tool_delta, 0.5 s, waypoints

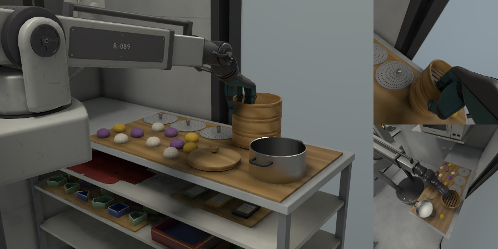R 153 382 1335, 4 100 5, 68 -7 73, 19, tips 15 30 122, 21 65 123, 4 65 123, -12 64 120, -28 66 108. Base. Camera 523, -1 31 95, 100 2 0

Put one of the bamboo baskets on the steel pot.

R500500500500500500486t499507500i500495499m500491500r500489500l500492500 B500500500
